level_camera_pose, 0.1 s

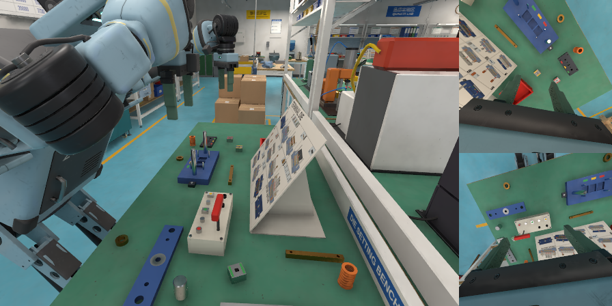R -110 132 540, 0 100 0, 12 0 99, 110. L -14 152 940, 0 100 -1, -48 1 88, 58. Base. Camera 449, 0 42 91, 100 0 0
R472533385500600500512500599110 L497538485500600499452501588058 B500500500

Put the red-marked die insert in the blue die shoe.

L497544490501600499429501570058
